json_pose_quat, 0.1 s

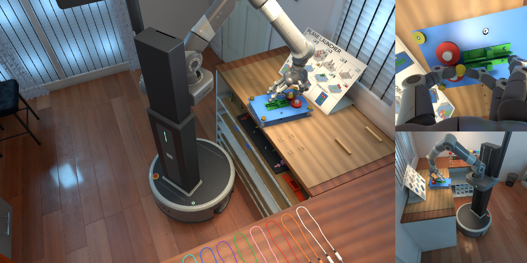R 366 -427 901, -2 1 -100, -64 77 2, 18, tips 0 -23 158, 30 108 169, 0 18 160, -30 108 170. Base. Camera -793 -794 1955, 49 44 -76, 62 -78 -5
{"arm": {"position": [0.366, -0.427, 0.901], "rotation": [0.006, 0.339, -0.941, -0.008], "gripper": 0.018, "thumb": [0.000, -0.023, 0.158], "index": [0.030, 0.108, 0.169], "middle": [0.000, 0.018, 0.160], "ring": [-0.030, 0.108, 0.170]}, "base": [0.000, 0.000, 0.000]}

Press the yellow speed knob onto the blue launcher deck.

{"arm": {"gripper": 0.014, "thumb": [0.000, -0.022, 0.157], "index": [0.030, 0.109, 0.169], "middle": [0.000, 0.015, 0.158], "ring": [-0.030, 0.108, 0.169]}}
